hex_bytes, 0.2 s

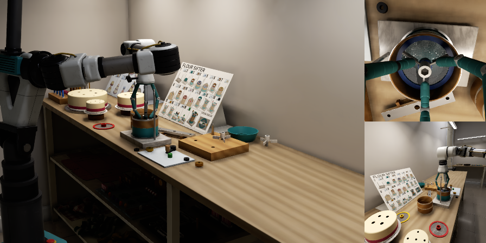R -156 569 2148, -1 100 -4, -11 4 99, 39, tips 0 -24 199, 23 13 199, -24 13 199. Base. Camera 674, 0 26 96, 100 0 0

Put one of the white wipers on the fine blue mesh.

8027FB753800800800D8C80085D7E67697A57E38957B27DB800800800
